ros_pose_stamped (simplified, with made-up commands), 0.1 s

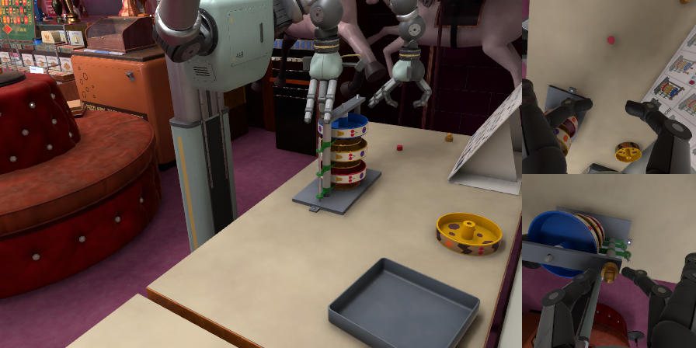R 471 -139 1063, -1 5 -100, 25 -97 -5, 36, tips 0 -27 145, 23 102 129, 0 27 146, -23 103 129. L 564 214 982, 0 0 -100, 94 34 0, 43, tips 0 31 129, 23 -102 129, 0 -30 131, -23 -103 129. Base. Camera 942 -1075 1385, -54 73 -43, 82 57 -6
right_pose: {position: {x: 0.4708, y: -0.1390, z: 1.0628}, orientation: {x: -0.992, y: -0.126, z: 0.004, w: 0.025}}
right_gripper: {position: 0.0363}
right_thumb: {thumb_x: 0.0000, thumb_y: -0.0274, thumb_z: 0.1447}
right_index: {index_x: 0.0230, index_y: 0.1024, index_z: 0.1291}
right_middle: {middle_x: 0.0000, middle_y: 0.0266, middle_z: 0.1463}
right_ring: {ring_x: -0.0230, ring_y: 0.1029, ring_z: 0.1289}
left_pose: {position: {x: 0.5643, y: 0.2141, z: 0.9822}, orientation: {x: 0.576, y: 0.818, z: -0.001, w: 0.002}}
left_gripper: {position: 0.0434}
left_thumb: {thumb_x: 0.0000, thumb_y: 0.0314, thumb_z: 0.1289}
left_index: {index_x: 0.0230, index_y: -0.1024, index_z: 0.1292}
left_middle: {middle_x: 0.0000, middle_y: -0.0298, middle_z: 0.1307}
left_ring: {ring_x: -0.0230, ring_y: -0.1028, ring_z: 0.1291}
base: {forward: 0.0000, left: 0.0000, turn_left: 0.000}

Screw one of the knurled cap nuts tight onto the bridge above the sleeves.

right_pose: {position: {x: 0.4716, y: -0.1391, z: 1.0635}, orientation: {x: -0.933, y: -0.358, z: -0.001, w: 0.025}}
right_gripper: {position: 0.0365}
right_thumb: {thumb_x: 0.0000, thumb_y: -0.0276, thumb_z: 0.1445}
right_index: {index_x: 0.0230, index_y: 0.1021, index_z: 0.1295}
right_middle: {middle_x: 0.0000, middle_y: 0.0265, middle_z: 0.1463}
right_ring: {ring_x: -0.0230, ring_y: 0.1023, ring_z: 0.1293}
left_pose: {position: {x: 0.5646, y: 0.2138, z: 0.9817}, orientation: {x: 0.576, y: 0.818, z: -0.001, w: 0.002}}
left_thumb: {thumb_x: 0.0000, thumb_y: 0.0312, thumb_z: 0.1289}
left_index: {index_x: 0.0230, index_y: -0.1019, index_z: 0.1294}
left_middle: {middle_x: 0.0000, middle_y: -0.0296, middle_z: 0.1307}
left_ring: {ring_x: -0.0230, ring_y: -0.1028, ring_z: 0.1292}
base: {forward: 0.0000, left: -0.0001, turn_left: 0.000}
